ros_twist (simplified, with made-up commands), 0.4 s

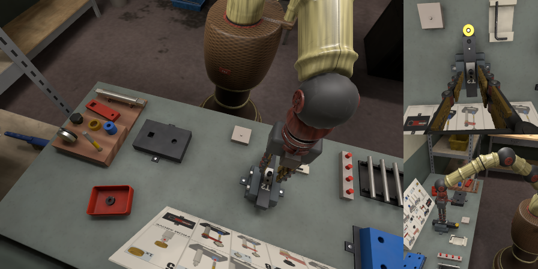R 690 341 115, 0 1 -100, -15 99 1, 33. Base. Camera 952 273 630, -45 -25 -86, -46 89 -1

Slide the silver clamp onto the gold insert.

twist: {linear: {x: 0.000, y: 0.001, z: -0.057}, angular: {x: 0.00, y: 0.00, z: 0.00}}
gripper: {position: 0.033}
cmd_vel: {linear: {x: 0.000, y: 0.000}, angular: {z: 0.000}}
